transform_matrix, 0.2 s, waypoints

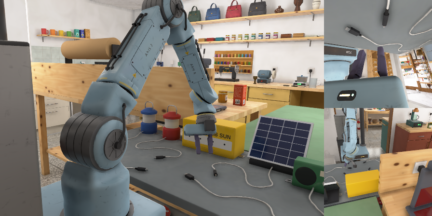R 460 -64 90, -31 -33 -89, 73 -68 0, 30. Base. Camera -252 -448 379, 76 63 -18, 64 -77 2
matrix: 0.613 0.729 -0.306 0.460 0.649 -0.685 -0.332 -0.064 -0.451 0.005 -0.892 0.090; gripper: 0.030
base: 0.000 0.000 0.000

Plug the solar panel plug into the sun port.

matrix: 0.670 0.633 -0.388 0.475 0.549 -0.774 -0.314 -0.077 -0.499 -0.002 -0.866 0.065
